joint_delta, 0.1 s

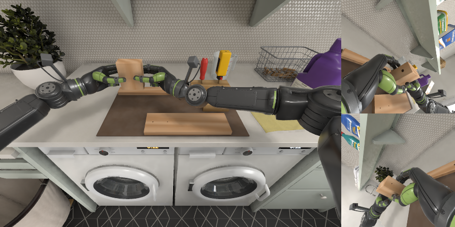R joints 96 25 -104 92 136 18 51, 576 113 210, -2 100 4, 100 2 1, 30, tips 14 23 124, 25 68 125, 7 68 125, -10 42 56, -22 42 51. L joints 64 59 -59 94 147 -25 23, 574 161 211, 0 -100 1, -100 0 0, 60, tips 15 -9 125, 24 -84 126, 6 -84 125, -10 -41 65, -22 -40 59. Torso joints 460. Base. Head 0 41. Camera 109 2 438, 75 0 -66, 0 -100 0

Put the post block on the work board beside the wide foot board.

R500500500500500501500485t505535487i497482494m498482493r500500500l501499501 L495503505499503495496499t500500500i500500500m500500500r500500501l500500500 B500500500 E499500
